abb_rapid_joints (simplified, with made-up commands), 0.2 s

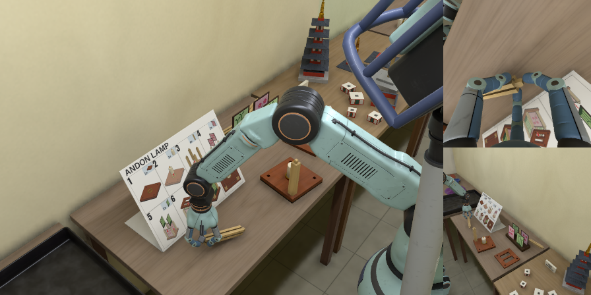R joints -23 46 89 -5 37 14, 491 222 53, 0 0 -100, 97 22 0, 24, tips 0 -20 147, 17 10 146, -18 11 146. Torso joints 278. Base. Camera -118 803 1104, 52 -57 -63, -75 -66 -2
MoveAbsJ [-23.1,46.2,89.5,-4.9,37.3,13.9], v10, fine, tool0;
g_MoveTo 24.4;
Set_thumb [0.0,-20.4,146.6];
Set_index [16.8,10.1,145.9];
Set_middle [-17.7,10.7,146.2];
Set_torso [277.8];
Set_base [0.0,0.0,0.0];

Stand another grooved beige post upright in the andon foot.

MoveAbsJ [-21.7,41.0,92.9,-4.5,39.1,12.1], v300, fine, tool0;
g_MoveTo 21.9;
Set_thumb [0.0,-18.4,146.0];
Set_index [16.9,9.1,145.9];
Set_middle [-16.2,8.7,145.2];
Set_base [0.2,0.2,0.0];
